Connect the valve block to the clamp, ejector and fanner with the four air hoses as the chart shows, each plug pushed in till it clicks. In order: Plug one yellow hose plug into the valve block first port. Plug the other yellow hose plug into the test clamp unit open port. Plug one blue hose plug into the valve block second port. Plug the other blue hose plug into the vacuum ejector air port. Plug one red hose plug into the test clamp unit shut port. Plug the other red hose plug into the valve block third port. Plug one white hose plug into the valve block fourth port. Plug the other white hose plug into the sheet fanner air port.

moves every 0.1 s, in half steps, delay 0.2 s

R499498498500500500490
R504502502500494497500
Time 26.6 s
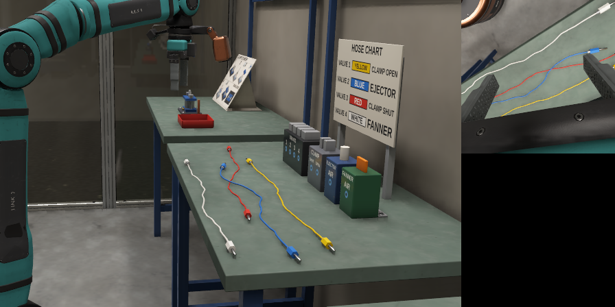C513 R467551656500600500512500599110

R511510509499482496487
R523522518500470493500
R533532526500458490490
R543542533502452489500
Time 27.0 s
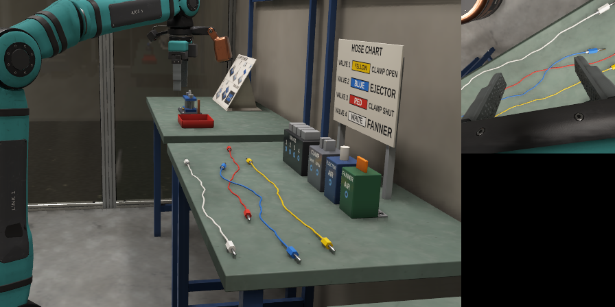C513 R469552657502600500505500600089

R549548539502450489490
R554552542502450489500
R555554544504450488489
R557556546505448487500
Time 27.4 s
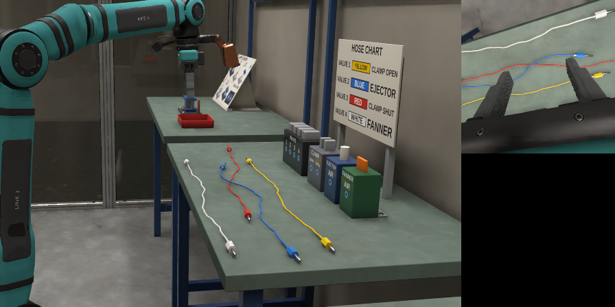C513 R475558662506600501482500598069

R557556546505448487490
R556556549506448488500
R556556549506448488490
R556558549508448490500
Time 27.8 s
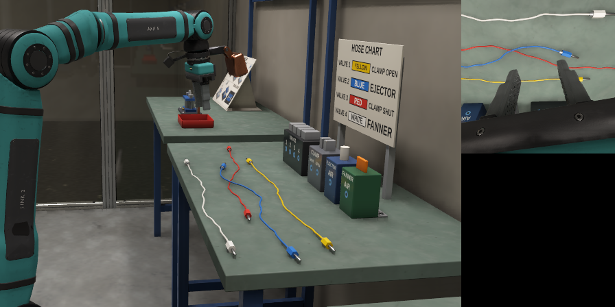C513 R486569671512599506452500588048

R556556549508448490500
R555556547510450490500
R555556550510450490500
R555556550511450492500
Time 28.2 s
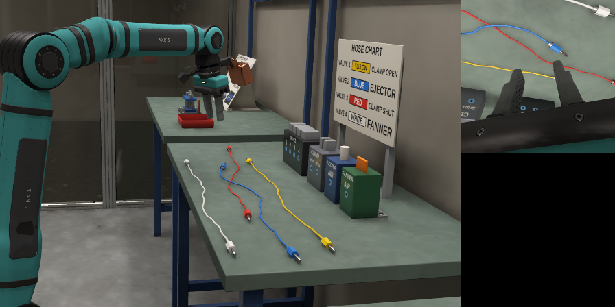C513 R493577678514598513432500573038

R555554550511448492500
R555556550510448493500
R553554551511448495500
R551554552511450495500
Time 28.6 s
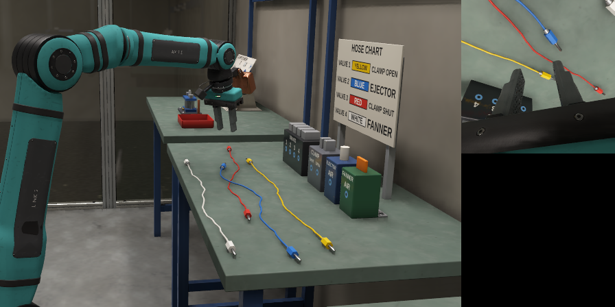C513 R503587687513596523413500548038

R551552552514450495500
R553552551514450495500
R550550550513448498500
R547546550513448498500
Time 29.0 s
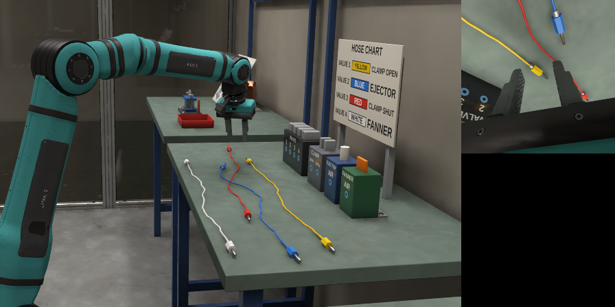C513 R511595694508595531403500526038

R541542547512448499500
R534532542513452501500
R527524535511456502500
R518516526508468501500
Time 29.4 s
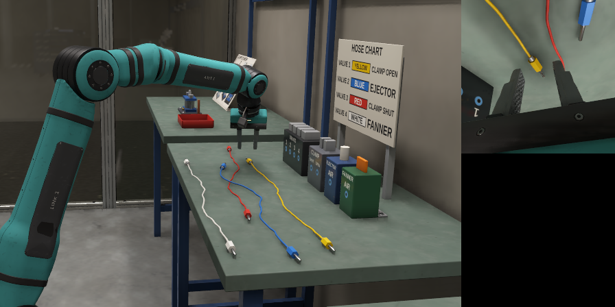C513 R519603703498592539400500494038

R509508513506480501500
hold
hold
hold
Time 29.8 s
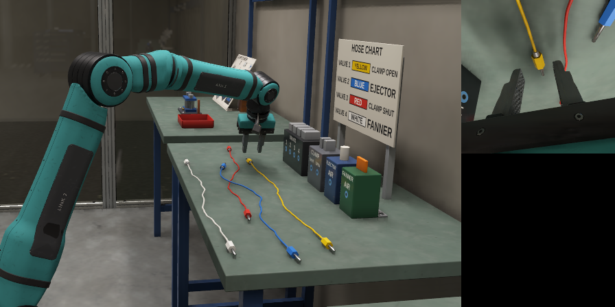C513 R521606707492591541402500480038

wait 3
R496494498
hold
hold
R495508511
R493524525
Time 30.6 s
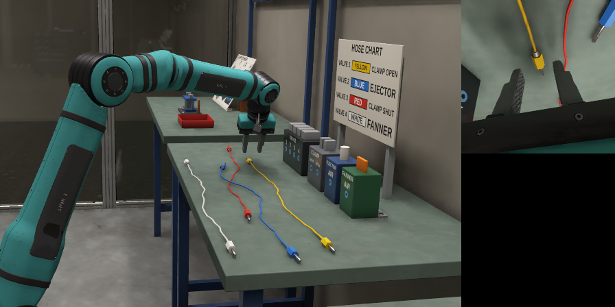C513 R521606707491591541402500480038

R493540535
R493548535500502497492
R494546526
R494536516
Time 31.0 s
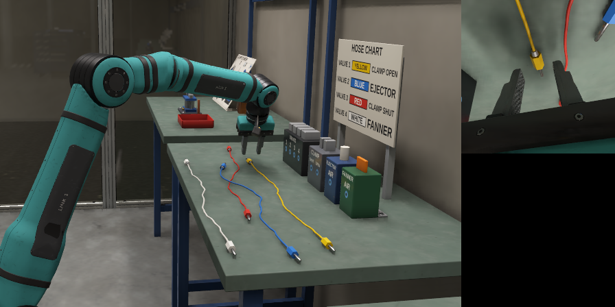C513 R521609710491591541402500480038

R496522508500500500500
hold
hold
R497498500500500500470
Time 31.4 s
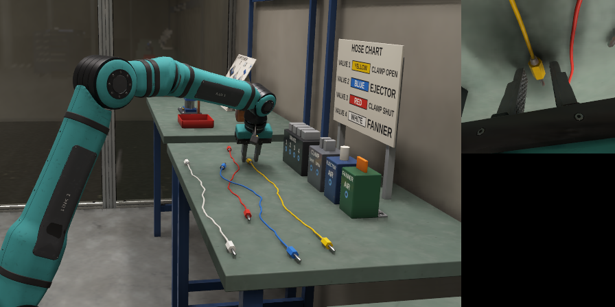C513 R520616713492591541402501481030

hold
hold
hold
hold
